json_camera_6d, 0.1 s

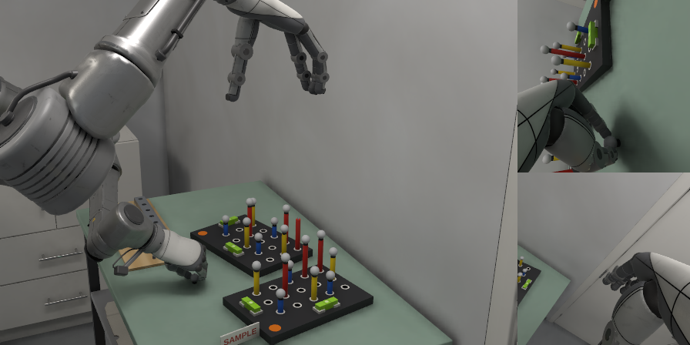R 18 -120 959, 0 93 36, 92 -14 37, 104, tips 9 -10 133, 25 112 135, 7 113 135, -11 113 131. L -146 234 1553, 16 50 85, -97 -9 23, 6, tips 16 -34 134, 18 -63 136, 7 -49 68, -11 -47 60. Base. Camera 792, 0 -93 -36
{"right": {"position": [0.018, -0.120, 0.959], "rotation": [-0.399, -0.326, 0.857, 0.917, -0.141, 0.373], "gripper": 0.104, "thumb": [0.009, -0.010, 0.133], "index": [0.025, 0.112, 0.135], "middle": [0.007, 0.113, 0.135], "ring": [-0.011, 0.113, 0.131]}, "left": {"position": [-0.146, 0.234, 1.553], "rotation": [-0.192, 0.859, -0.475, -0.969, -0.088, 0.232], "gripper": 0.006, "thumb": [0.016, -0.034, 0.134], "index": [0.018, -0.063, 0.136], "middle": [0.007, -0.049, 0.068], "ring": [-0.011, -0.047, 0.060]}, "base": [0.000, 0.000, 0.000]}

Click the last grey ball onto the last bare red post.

{"right": {"position": [0.018, -0.120, 0.959], "rotation": [-0.399, -0.326, 0.857, 0.917, -0.141, 0.373], "gripper": 0.104, "thumb": [0.009, -0.010, 0.133], "index": [0.025, 0.112, 0.135], "middle": [0.007, 0.113, 0.135], "ring": [-0.011, 0.113, 0.131]}, "left": {"position": [-0.146, 0.235, 1.554], "rotation": [-0.195, 0.857, -0.477, -0.968, -0.090, 0.233], "gripper": 0.006, "thumb": [0.016, -0.033, 0.134], "index": [0.018, -0.064, 0.136], "middle": [0.007, -0.048, 0.068], "ring": [-0.011, -0.046, 0.061]}, "base": [0.000, 0.000, 0.000]}
